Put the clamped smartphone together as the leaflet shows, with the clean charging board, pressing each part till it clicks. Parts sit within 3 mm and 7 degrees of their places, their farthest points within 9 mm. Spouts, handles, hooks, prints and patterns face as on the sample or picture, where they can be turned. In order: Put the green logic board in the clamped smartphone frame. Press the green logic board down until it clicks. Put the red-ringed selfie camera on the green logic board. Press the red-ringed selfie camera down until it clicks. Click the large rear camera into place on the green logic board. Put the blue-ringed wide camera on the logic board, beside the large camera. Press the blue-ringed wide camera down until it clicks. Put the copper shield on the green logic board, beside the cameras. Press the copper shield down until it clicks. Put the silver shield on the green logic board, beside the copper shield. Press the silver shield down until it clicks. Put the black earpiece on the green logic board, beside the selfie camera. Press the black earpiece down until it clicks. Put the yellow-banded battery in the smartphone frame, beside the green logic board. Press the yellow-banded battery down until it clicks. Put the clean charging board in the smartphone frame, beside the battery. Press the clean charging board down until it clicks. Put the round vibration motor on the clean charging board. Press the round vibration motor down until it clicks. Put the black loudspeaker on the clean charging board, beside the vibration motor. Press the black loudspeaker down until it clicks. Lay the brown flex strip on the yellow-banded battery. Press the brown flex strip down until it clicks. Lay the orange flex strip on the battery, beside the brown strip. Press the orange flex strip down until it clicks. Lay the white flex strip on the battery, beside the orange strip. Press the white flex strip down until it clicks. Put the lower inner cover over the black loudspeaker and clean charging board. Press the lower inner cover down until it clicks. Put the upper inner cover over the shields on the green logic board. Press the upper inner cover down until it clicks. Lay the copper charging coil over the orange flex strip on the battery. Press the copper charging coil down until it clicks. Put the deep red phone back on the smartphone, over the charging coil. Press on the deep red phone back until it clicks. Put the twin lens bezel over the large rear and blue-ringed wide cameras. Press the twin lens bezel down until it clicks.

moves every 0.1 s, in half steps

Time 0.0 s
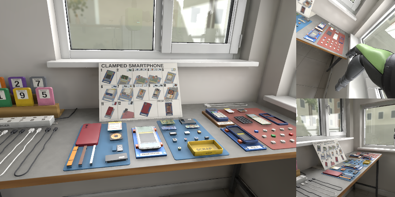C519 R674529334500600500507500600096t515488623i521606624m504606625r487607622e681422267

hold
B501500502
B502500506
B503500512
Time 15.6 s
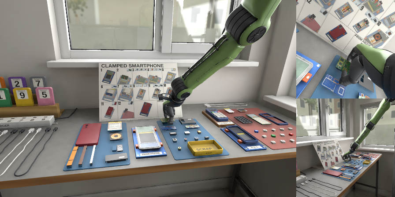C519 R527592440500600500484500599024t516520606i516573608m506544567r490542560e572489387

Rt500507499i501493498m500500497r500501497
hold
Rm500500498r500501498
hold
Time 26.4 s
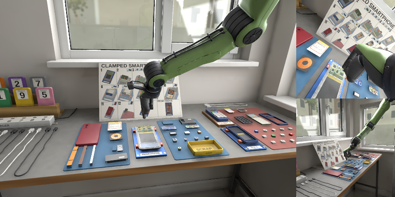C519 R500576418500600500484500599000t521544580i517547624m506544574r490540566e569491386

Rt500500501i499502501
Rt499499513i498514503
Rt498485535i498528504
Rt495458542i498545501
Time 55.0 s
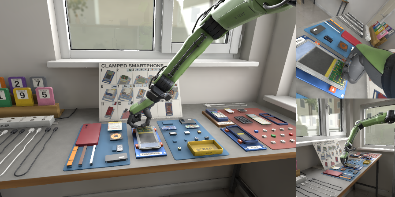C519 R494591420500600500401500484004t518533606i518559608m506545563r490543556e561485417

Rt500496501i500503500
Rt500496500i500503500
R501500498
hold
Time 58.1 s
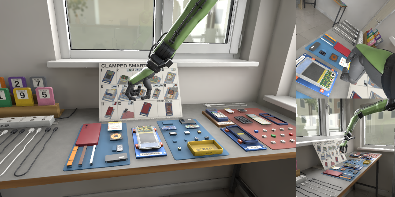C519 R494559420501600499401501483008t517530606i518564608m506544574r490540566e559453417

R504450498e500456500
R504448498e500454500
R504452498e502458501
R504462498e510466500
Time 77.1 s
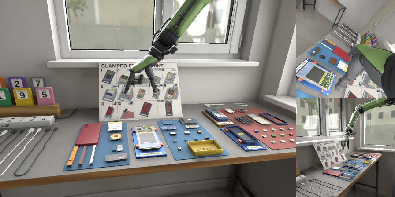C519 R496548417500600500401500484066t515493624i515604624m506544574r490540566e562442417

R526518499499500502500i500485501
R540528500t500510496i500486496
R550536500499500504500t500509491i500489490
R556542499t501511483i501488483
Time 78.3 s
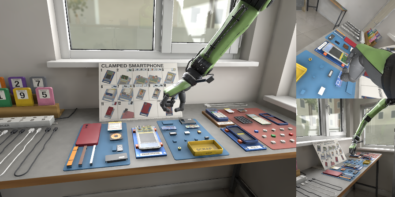C519 R529572417494600499402493483008t517530607i518563608m506544574r490540566e588464407

R560532500500500503500t500497500i500499500
R560530500500500503500i500499500
R563530499499500504500t500503499i500497499m500500499r500500499
R564528500t500505500i500500499m500500501r500501500
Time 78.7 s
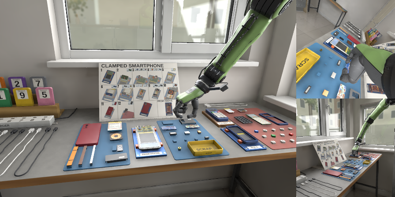C519 R543579417491600498402491482009t517528606i518561607m506544574r490540566e595470401

R564524500500500503500t500502499i500498499m500499500r500500499
R560520500500500503500t500501501i500501501m500500501r500500501
R556516499500500503500t500500499i500499500m500500499r500499500
R543510499500500503500t500501500i500501500m500501500r500500501
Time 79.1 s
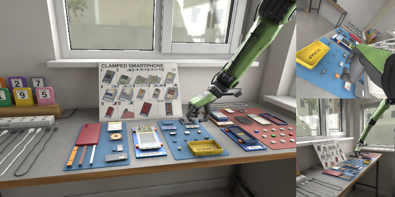C519 R554583417489599498402489482007t517530606i518561608m506543574r490540566e599475396

R530506500t500501500
R517502500m500500501
hold
hold
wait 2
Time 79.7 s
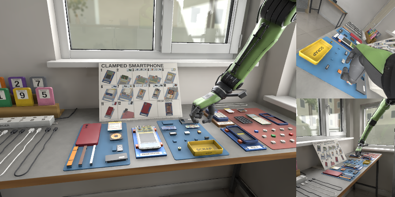C519 R558584418488599498402488482006t517531606i518562607m506544575r490540566e600476395

R501502498500502500500
R502506497500504500500
hold
hold
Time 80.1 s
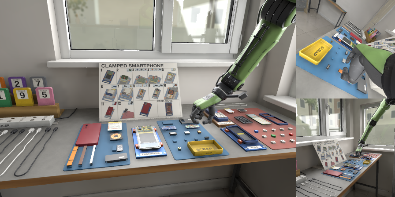C519 R558584417489599498402488484006t517531606i518562607m506544575r490540566e600477394

hold
R500504500
R500518500e500520497
R500534500e498536499
R500544500e500544500
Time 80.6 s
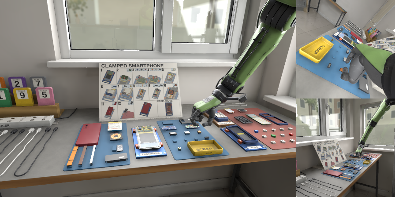C519 R559588417488599498402488484006t517531606i518562607m506544575r490540566e600480394

R499540502e500542500
R499528502e500530500
R500512500
hold
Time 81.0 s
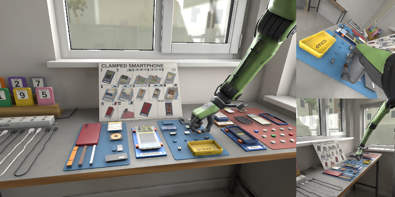C519 R558595418488599498402488484006t517531606i518562607m506544575r490540566e600487394

hold
hold
R498500499
Rt500505500i500496500
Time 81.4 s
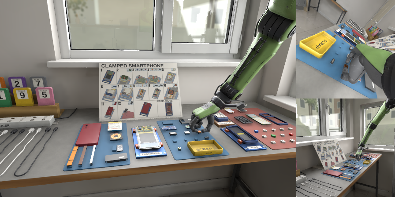C519 R558595417488599498402488484006t517532606i518562607m506544575r490540566e600487394

hold
Ri500495500
Ri500495500
Rt500498499i500499499r500500499
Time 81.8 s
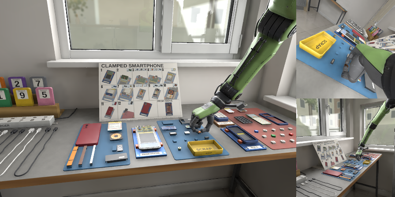C519 R558594417488599498402488484001t517535607i518558608m506544575r490540566e600487394

Rt501501498i501497498m500500498r500500498
Rt501503498m500500497r500500497
Ri501497498m500500497r500500497
Rt500504498i500496498m500500497r500500497
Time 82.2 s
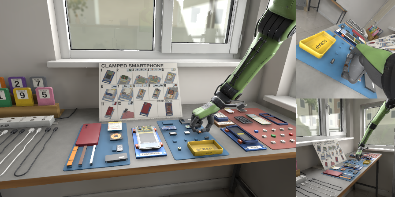C519 R558594417488599498402488484001t518535606i519558607m506544571r490540563e600487394

Ri500495498m500500497r500500497
Rm500500497r500500497
R500498500m500500497r500500497
R500490500497498500500
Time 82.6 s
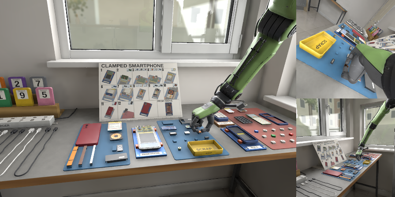C519 R558594417488599498402488484001t518534606i518557608m506544568r490540560e600486394

R494482501496496499500i501496498m500500497r500501497
R477482501
R456486499m500500497
R433486500i501495498m500501498r500501499
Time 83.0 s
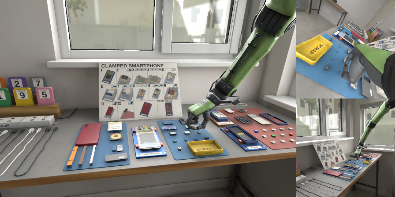C519 R552591417489599496402488482001t518534606i519557608m507544564r490541557e599483397

R418480499
R413476500500502500500
R413472500
R416468500502500501500
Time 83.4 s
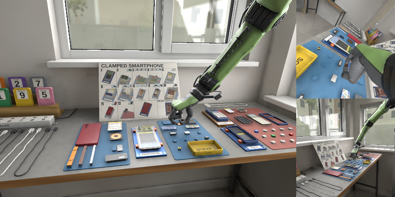C519 R533585417489599496402488483002t518534606i519557608m506545563r490542556e593480402

R417464498502500501500
R418462499502502501500
R420458501
R421454499
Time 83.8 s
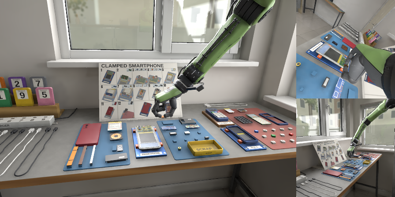C519 R516576417488599497402488484002t518534606i519557608m506545563r490542556e585474407

R426452500502500501500
R433454500
R441458499
R454466498
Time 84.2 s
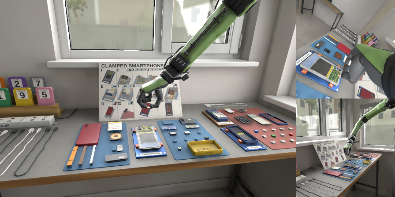C519 R502567417488599498402488484002t518534606i519557608m506545563r490542556e576467412

R470476500
R484488501
hold
R500500500
hold
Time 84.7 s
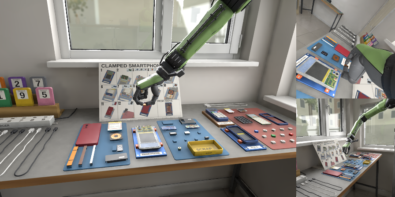C519 R499565417488599498402488484002t518534606i519557608m506545563r490542556e574465413

hold
R500510500e500510500
R500524500e500524500
R500540500e501540498
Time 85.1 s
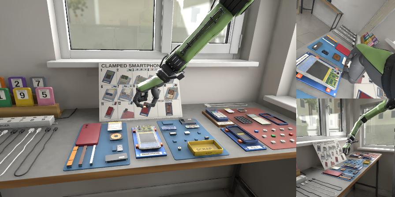C519 R499568417488599498402488484002t518534606i519557608m506545563r490542556e574467413

R500550500e505552496
R500556500e506558495
R497552500e505554496
R497550500e502550497
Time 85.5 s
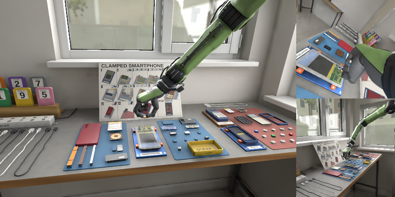C519 R499579417487599499402487484002t518534606i519557608m506545563r490542556e575479412

R497546500e500544500
R497546500e500544500
R497546500e500542500
R498538499e495534504
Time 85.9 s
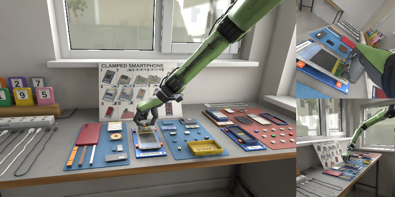C519 R499588417487599499402487484002t518534606i519557608m506545563r490542556e575489412

R498522499e492518504
hold
hold
hold
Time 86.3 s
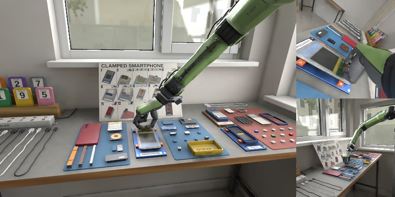C519 R499591417488599498402488484002t518534606i519557608m506545563r490542556e574491413

hold
Rt500504499i500497498m500500499r500501500
Rt500502499i500499499
Rt500499500i500501500m500500501r500499500
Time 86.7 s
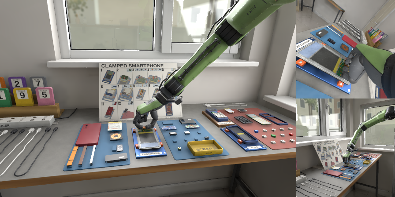C519 R499591417488599498402488484002t518534606i519557608m507545563r490543556e574491413

Rt500498500i500502500m500500501r500499500
Rt500496500i500504500
Rt500498500
hold
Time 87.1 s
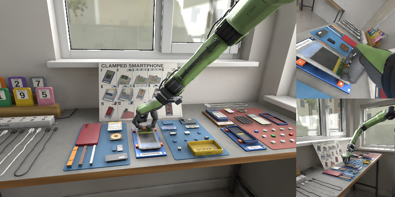C519 R499591417488599498402488484007t518531606i519561607m506545564r490542556e574491413

hold
hold
R500490500e500490500
R500474500i500500501e500474500
R500460500i499501501m500499504r500499504e500460500
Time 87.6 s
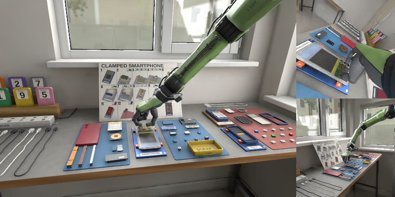C519 R499587417488599498402488484007t518531606i519561608m506545564r490542556e574488413

R501456498i499501500m500499507r500499505e500456500
R501460498m500499507r500498506e500462500
R501476498m500500506r500499506e500476500
Rm500500502
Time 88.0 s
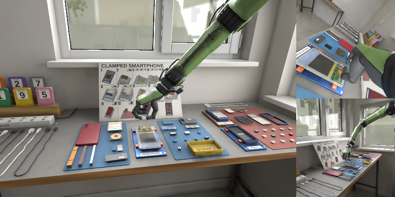C519 R499580417488599498402488484006t518531606i518562608m507543572r490540563e574481413

Rm500500502
hold
Rm500500502r500500501
hold
Rt504502501i499503502m500500502
Rt524514502i498517509m499500514r500499507
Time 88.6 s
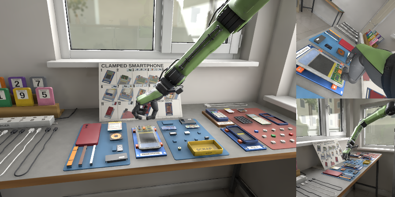C519 R499580417488599498402488484006t518532606i518563608m507543575r490540566e574481413

Rt541531495i501552507m497529545r499508533
Rt541546482i503567492m495582543r495550553
Rt521552470i509556481m499601513r494593530
Rt497544471i509530481m501574485r494590498
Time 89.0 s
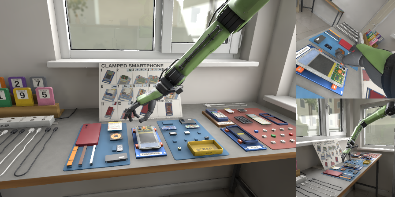C519 R499580417488599498402488484033t568577592i520632607m502618625r486589622e574481413

Rt488526482i506511491
Rt493508494i501499501m501506495
Rt497494504i494477520m500479512r500494504
Rt495479512i491445530m499432515r502455518
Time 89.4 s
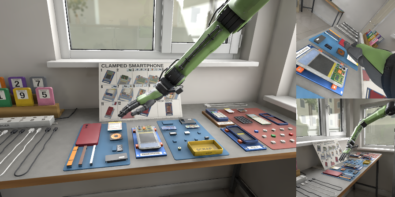C519 R499580417488599498402488484024t558600576i524636605m504642613r483638604e574481413

Rt484465512i493420521m501405481r505413498
Rt472457502i497432507m502426454r507416460
Rt473464494m502468459r505452447
Rt482477496
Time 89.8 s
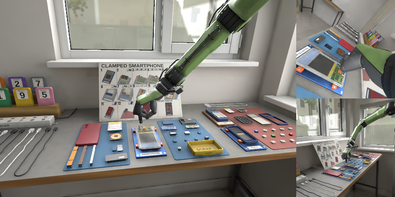C519 R499580417488599498402488484000t536561586i516557627m505546587r489544588e574481413

Rt492491498i501496499
Rt497497499i501496499m500499498r500500497
R502490504500500493500t497498498m501500495
R506476509503500480500t498498498
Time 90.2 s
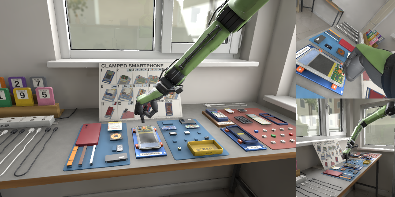C519 R499580417490599498402490484000t522545582i517548625m506544577r490540566e573479414

R505476506504500478500
R502488501
R500496500500500497500i500501500
hold
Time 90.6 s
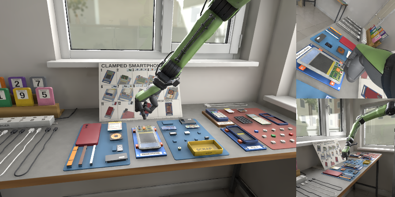C519 R500577418500600500401500484000t521544581i518547624m507544574r490540566e566470416

hold
hold
R500502497
R501510498e500510500
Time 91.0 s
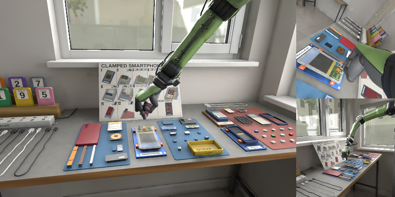C519 R500577419500600500401500484000t521544581i518548624m507544574r490540566e566471416

R500526500e497526500
R499540502e500540500
R497546500e500544500
R498538499e497538500
